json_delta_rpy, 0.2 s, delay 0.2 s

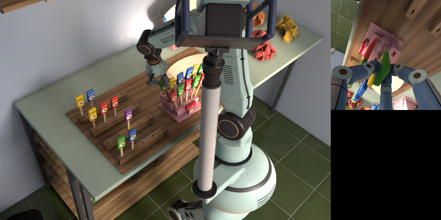R 356 13 238, -4 -31 -95, 100 0 -4, 6, tips 0 -19 147, 6 4 146, -6 4 146. Base. Camera -436 800 1242, 48 -50 -73, -67 -74 6

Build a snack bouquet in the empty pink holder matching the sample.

{"arm": {"grip": 0.01, "index": {"index_x": 1.2, "index_y": -1.3, "index_z": 1.2}, "middle": {"middle_x": -1.2, "middle_y": -1.3, "middle_z": 1.2}}}
